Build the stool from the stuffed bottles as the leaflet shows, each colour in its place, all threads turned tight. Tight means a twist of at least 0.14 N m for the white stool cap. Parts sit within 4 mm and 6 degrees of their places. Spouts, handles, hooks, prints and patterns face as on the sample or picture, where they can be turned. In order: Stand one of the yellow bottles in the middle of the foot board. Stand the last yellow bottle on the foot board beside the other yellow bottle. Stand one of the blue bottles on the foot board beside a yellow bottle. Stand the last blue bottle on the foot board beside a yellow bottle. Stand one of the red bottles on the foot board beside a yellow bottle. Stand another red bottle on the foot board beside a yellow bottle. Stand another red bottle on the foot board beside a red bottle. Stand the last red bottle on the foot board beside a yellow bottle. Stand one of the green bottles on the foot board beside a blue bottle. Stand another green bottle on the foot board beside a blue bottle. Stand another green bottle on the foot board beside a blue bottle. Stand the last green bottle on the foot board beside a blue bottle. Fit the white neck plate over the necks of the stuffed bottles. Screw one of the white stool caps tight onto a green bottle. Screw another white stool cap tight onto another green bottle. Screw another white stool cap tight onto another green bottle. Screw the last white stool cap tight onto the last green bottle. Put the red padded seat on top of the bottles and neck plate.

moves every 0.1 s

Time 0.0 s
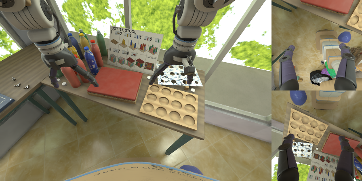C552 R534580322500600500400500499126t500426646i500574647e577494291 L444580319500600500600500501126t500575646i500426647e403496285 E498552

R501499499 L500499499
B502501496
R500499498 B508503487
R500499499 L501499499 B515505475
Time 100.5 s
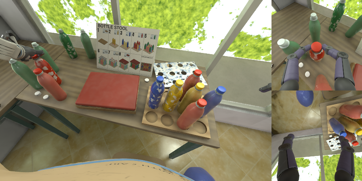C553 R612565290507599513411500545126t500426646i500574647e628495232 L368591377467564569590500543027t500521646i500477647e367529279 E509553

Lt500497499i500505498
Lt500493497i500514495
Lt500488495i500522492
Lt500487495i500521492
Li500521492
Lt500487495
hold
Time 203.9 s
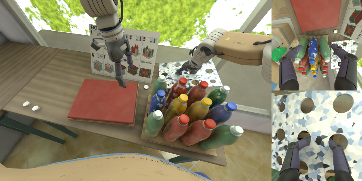C555 R574628367504594534599500488003t500488643i500508642e583538293 L493578323520598495523500597084t500551646i500450647e428503306 E507555

hold
Rt500511496i500490497
R499496498t500509497i500490497
R499492498500501501500i500489496
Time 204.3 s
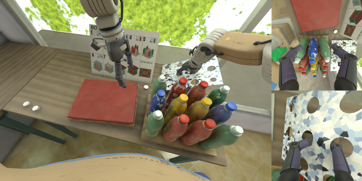C555 R574627367504594534599500488000t500493642i500505642e583538293 L493578323520598495523500597084t500551646i500450647e428503306 E507555

R500487497501501503500t500510496i500487495
R500483497502501504500
R501477497503501506500t500511495i500487494
R500472498503501507500t500512495i500486494
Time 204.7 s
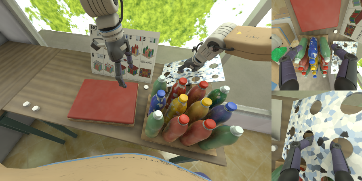C555 R574621367498593537599507487000t500493643i500505643e589533291 L493578323520598495523500597084t500551646i500450647e428503306 E507555

R500470497503501508500
R499469497503501508500i500485493
R499468498503501508500t500513494i500484492
R499471498503501508500
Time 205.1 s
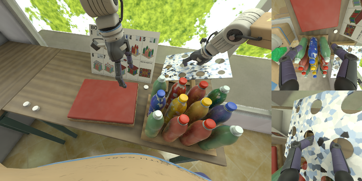C555 R573608367488590542597519486000t500494644i500505643e599526287 L493578323520598495523500597084t500551646i500450647e428503306 E507555

R500476498502501506500
R500480498502501505500i500483492
R499487498t500513493
R499491499501500502500
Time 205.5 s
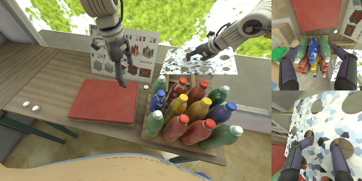C555 R573600367482588545595527485000t500494644i500505644e604523284 L493578323520598495523500597084t500551646i500450647e427503307 E507555

R499495498
R499497498
hold
hold
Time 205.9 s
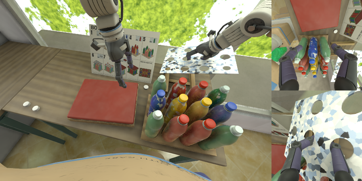C555 R573599367481587545595528485000t500494644i500505644e604523284 L493578323520598495523500597084t500551646i500450647e428503307 E507555

hold
hold
hold
R498499499
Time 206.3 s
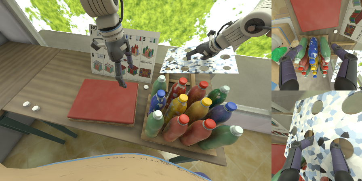C555 R573599367481587545595528485000t500494644i500505644e604523284 L493578323520598495523500597084t500551646i500450647e428503307 E507555

hold
hold
R500497498
hold
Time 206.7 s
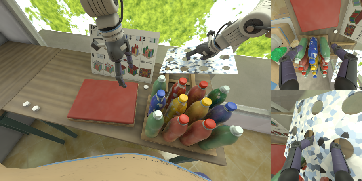C555 R573599367481587545595528485000t500494644i500505644e604523284 L493578323520598495523500597084t500551646i500450647e428503306 E507555

hold
R499496498
R499492498501500501500
R498489498501499503500
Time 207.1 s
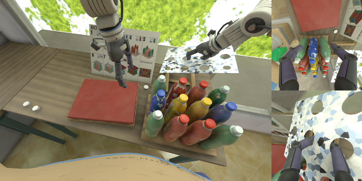C555 R573598367480587546595529485000t500494644i500505644e605522284 L493578323520598495523500597084t500551646i500450647e428503306 E507555

R498485497501498504500
R498482497502498504500
R497478497503497505500
R497475497503497506500
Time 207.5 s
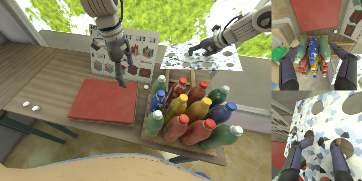C555 R572591366473584547593536490000t500494644i500505644e609520281 L493578323520598495523500597084t500551646i500450647e428503307 E507555

R497473496503497507500
R497472496503496507500
R497473497503496507500
R496474497503497507500
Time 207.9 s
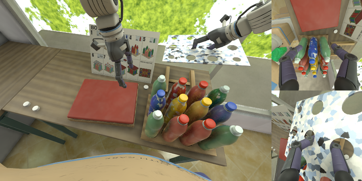C555 R571580366462578550589546496000t500494644i500505644e613518277 L493578323520598495523500597084t500551646i500450647e427503307 E507555

R497474497503497507500
R497477496502497506500
R498481497502498505500
R497485498502498504500
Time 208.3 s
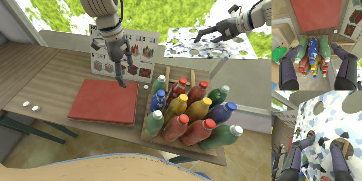C555 R570571365453572551584554501000t500495644i500504643e616517274 L493578323520598495523500597084t500551646i500450647e427503307 E507555

R498488498501498503500t500513494
R499492498i500482490
R498495498
R498496498501500500500t500510495i500479488
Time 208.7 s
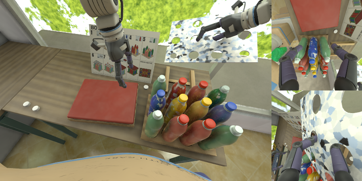C555 R570568365450570551583556503000t500499642i500505645e617516273 L493578323520598495523500597084t500551646i500450647e427503307 E507555

hold
hold
hold
R498498498499500500500
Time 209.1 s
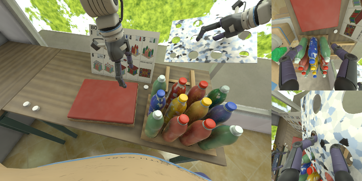C555 R570567365450570551582556504000t500499643i500505645e617517273 L493578323520598495523500597084t500551646i500450647e427503307 E507555

R498498497499500501500
R498497496498499502500
R498496494497499503500
R498495493497499504500
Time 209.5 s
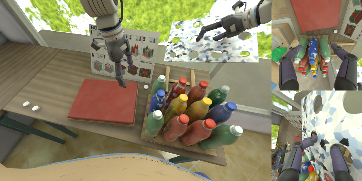C555 R569567363447570549580559503000t500499643i500505645e617517272 L493578323520598495523500597084t500551646i500450647e427503307 E507555

R497495491496499505500
R497495490494499506500
R497494489493498508500
R496494486493497509500i500478487
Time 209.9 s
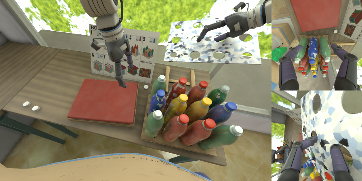C555 R568565360439567542574567499000t500499643i500506645e618517272 L493578323520598495523500597084t500551646i500450647e427503307 E507555

R496494485492498510500
R495493484491498510500
R495493483491497510500
R495494483492497510500
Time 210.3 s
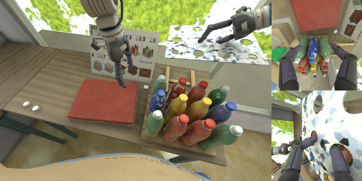C555 R566563353428562532563578492000t500499643i500506645e620519271 L493578323520598495523500597084t500551646i500450647e427503307 E507555

R495495483493498509500
R493496482494498507500
R492497480497499504500
R490498477
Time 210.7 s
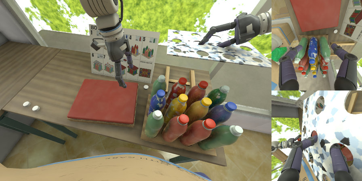C555 R564562345421556525554583487000t500499643i500506645e624522268 L493578323520598495523500597084t500551646i500450647e427503307 E507555

R490499475
R488500474
R487501473499499500500
R487500472
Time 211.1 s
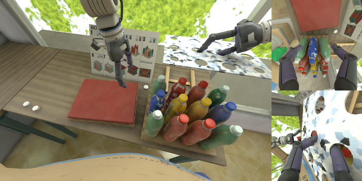C555 R559563335421556525554583487000t500499643i500506645e630526260 L493578323520598495523500597084t500551646i500450647e427503307 E507555

R487500472
R488501472
R488501473
R488500475
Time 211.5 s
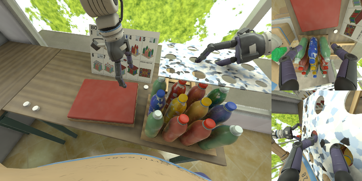C555 R554564323421556525554583487000t500499643i500506645e634528253 L493578323520598495523500597084t500551646i500450647e427503307 E507555

R490500478
R491500481
R492499484
R494499487
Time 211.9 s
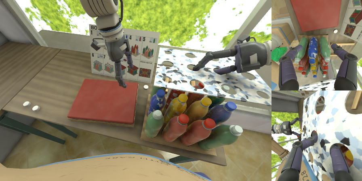C555 R550565315421556525554583487000t500499643i500506645e636529249 L493578323520598495523500597084t500551646i500450647e427503307 E507555

R495499490
R496499493
R497499495
R498498497
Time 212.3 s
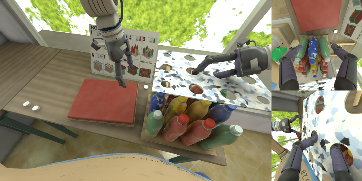C555 R549565312420555525554583487000t500499643i500506645e636530248 L493578323520598495523500597084t500551646i500450647e427503307 E507555

hold
hold
hold
hold
hold
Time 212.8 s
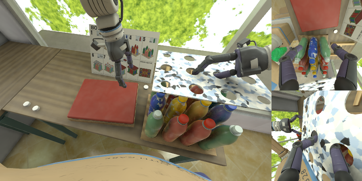C555 R549565312420555524554583487000t500499643i500506645e637530248 L493578323520598495523500597084t500551646i500450647e427503307 E507555

hold
R498498499
hold
hold
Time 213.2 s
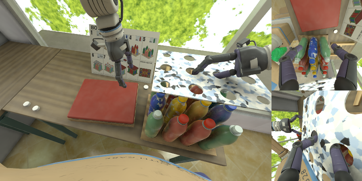C555 R549565312420555524554583487000t500499643i500506645e636530248 L493578323520598495523500597084t500551646i500450647e427503307 E507555

hold
R499500499
R499503499501500499500
R499508499502500499500
R500512498
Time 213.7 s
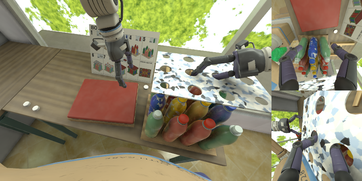C555 R549567312421556525555583488000t500499643i500506645e637531248 L493578323520598495523500597084t500551646i500450647e427503307 E507555

R500516498502500499500
R500519499503500499500
R500520499503500499500
R500518498503501499500
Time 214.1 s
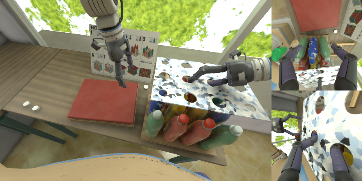C555 R549576312421555527555583491000t500499643i500506645e637534247 L493578323520598495523500597084t500551646i500450647e427503307 E507555

R499515498503501499500
R499511499503500499500
R499509499503500499500
R499508499503500499500
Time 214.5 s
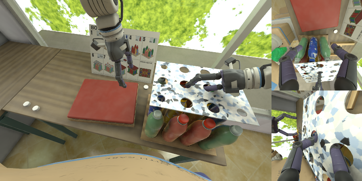C555 R549582312422555530556583495000t500499643i500506645e637537246 L493578323520598495523500597084t500551646i500450647e427503307 E507555

R499507498503500499500
R499506498503500499500
R499504499503500499500
R499503499502500500500
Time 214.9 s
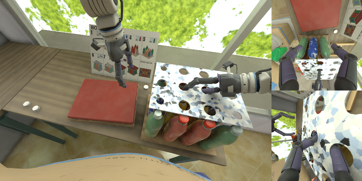C555 R549586312422554532557582499000t500499643i500506645e638538245 L493578323520598495523500597084t500551646i500450647e427503307 E507555

R499501499501500500500
hold
hold
R498502500499500496500t500505497i500488494
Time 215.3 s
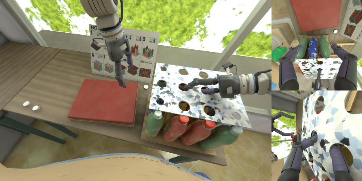C555 R549586312422554533557582499000t500499643i500505645e638539245 L493578323520598495523500597084t500551646i500450647e427503307 E507555

R498504502497501492500t500499500i500499500
R498504502495501489500t500498500i500502500
R498505501494501487500t500485502i500513500
R499505499494501486500t500472503i500524500
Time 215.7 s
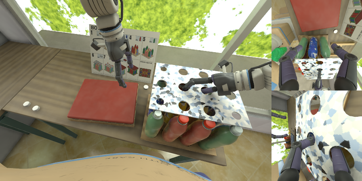C555 R549589313432567529568573493001t500493644i500511646e635536252 L493578323520598495523500597084t500551646i500450647e427503307 E507555

R501503498495501486500t500466503i500534500
R502502498494501485500t500467501i500532500
R502502498494501484500
R502502498494501484500t500480499i500514499
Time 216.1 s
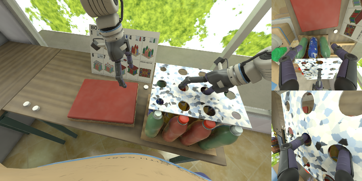C555 R551592313449583524582555486060t500465646i500541648e629529262 L493578323520598495523500597084t500551646i500450647e428503307 E507555

R502500498494501484500t500478499i500513498e476478526
R502498497494501484500t500476499i500513498
R502497497494501485500t500475499i500514498
R502497498494501486500t500474498i500515497
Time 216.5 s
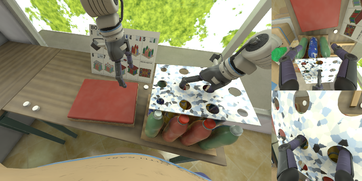C555 R553592312468593516592535481066t500459646i500542648e620521272 L493578323520598495523500597084t500551646i500450647e428503307 E507555

R502498498494501486500t500473497i500517496e470478519
R502498498495501486500t500472497i500519496e470476516
R502497498495501487500t500470496i500521495e470476513
R502497497t500469496i500523494
